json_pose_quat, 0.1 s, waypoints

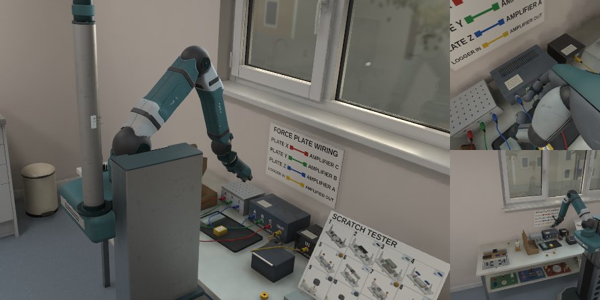R 189 -539 262, 66 -32 -68, -70 -59 -41, 11, tips 17 28 106, 18 65 108, 6 44 74. Base. Camera -1077 571 1012, 72 -59 -36, -62 -79 6
{"arm": {"position": [0.189, -0.539, 0.262], "rotation": [0.028, -0.796, 0.455, -0.399], "gripper": 0.011, "thumb": [0.017, 0.028, 0.106], "index": [0.018, 0.065, 0.108], "middle": [0.006, 0.044, 0.074]}, "base": [0.000, 0.000, 0.000]}

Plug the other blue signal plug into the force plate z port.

{"done": true}
